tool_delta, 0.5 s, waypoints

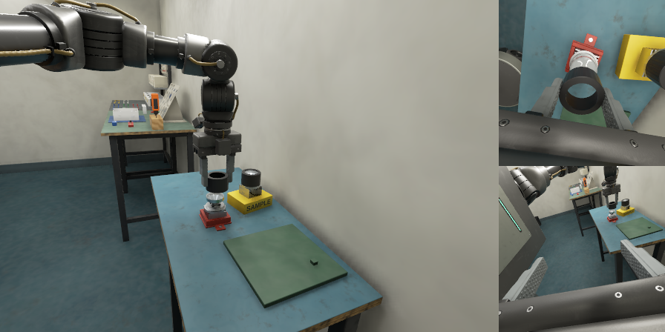R -33 85 -104, -35 22 91, 94 2 35, 110. L -70 265 623, 0 100 -1, 87 0 49, 57. Camera 391, 2 34 94, 100 -5 0

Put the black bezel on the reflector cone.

R500500500 L515499518499501494494
